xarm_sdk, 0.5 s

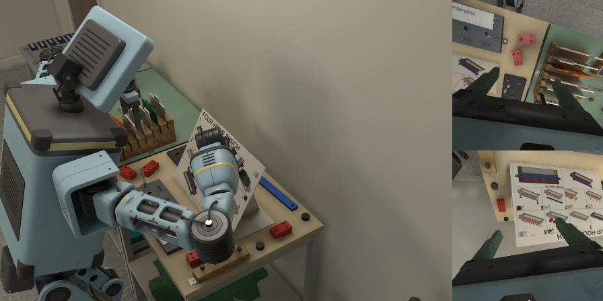R 450 -235 282, 42 22 -88, -30 95 9, 110. L 343 300 240, 0 -2 -100, -1 100 -2, 110. Base. Camera -168 -1279 1280, 40 69 -60, 85 -53 -4
right.set_servo_cartesian([450.0, -234.7, 281.9, 173.9, 27.7, -165.1])
right.set_gripper_position(850)
left.set_servo_cartesian([343.3, 300.0, 239.8, -179.0, 0.0, -179.4])
left.set_gripper_position(850)
base.move(0.0, 0.0, 0.0)

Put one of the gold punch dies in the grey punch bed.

right.set_servo_cartesian([373.0, -278.1, 247.1, 176.9, 7.3, -176.6])
left.set_servo_cartesian([343.5, 299.9, 239.6, -179.0, 0.0, -179.4])
base.move(-0.1, -0.1, 0.0)
